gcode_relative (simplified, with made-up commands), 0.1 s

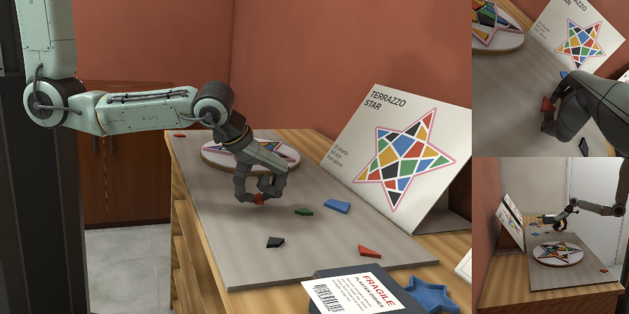R 433 267 35, 0 1 -100, 49 87 1, 9, tips 22 35 129, 24 74 131, 8 54 77, -13 50 69. Base. Camera 854 -368 409, -58 74 -34, 77 63 7

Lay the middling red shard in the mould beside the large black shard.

G91 G1 X-8.7 Y10.2 Z7.9 A-0.2 B-0.1 C-2.1 S0.0
M100 (thumb) 0.4 1.3 -0.2
